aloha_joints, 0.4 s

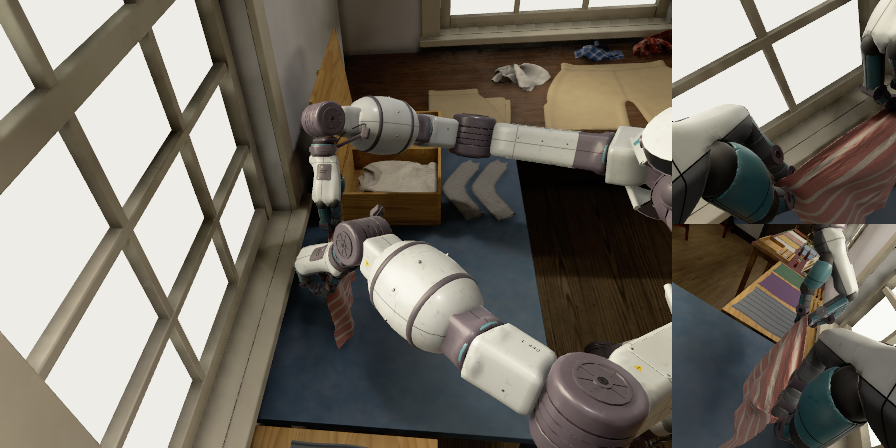R joints 117 26 -54 66 99 -93 -47, 872 -88 257, -1 0 -100, 3 100 0, 0, tips 18 48 153, 28 61 154, 6 62 155. L joints 149 42 -108 94 88 -54 49, 862 118 260, -3 -16 -99, -99 17 0, 0, tips 21 -51 153, 36 -60 154, 6 -58 153. Torso joints 312. Base. Camera 632 882 1156, 18 -72 -67, -98 -14 -11
[2.607, 0.733, -1.892, 1.646, 1.536, -0.944, 0.861, 0.00, 0.021, -0.051, 0.153, 0.036, -0.060, 0.154, 0.006, -0.058, 0.153, 2.039, 0.452, -0.943, 1.148, 1.725, -1.618, -0.828, 0.00, 0.018, 0.048, 0.153, 0.028, 0.061, 0.154, 0.006, 0.062, 0.155, 0.312, 0.000, 0.000, 0.000]

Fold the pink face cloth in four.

[2.578, 0.784, -1.939, 1.776, 1.421, -0.889, 0.978, 0.00, 0.025, -0.076, 0.142, 0.029, -0.045, 0.147, 0.007, -0.053, 0.150, 1.936, 0.493, -0.948, 1.236, 1.694, -1.553, -0.835, 0.00, 0.025, 0.074, 0.142, 0.029, 0.043, 0.146, 0.006, 0.053, 0.150, 0.312, 0.000, 0.000, 0.000]
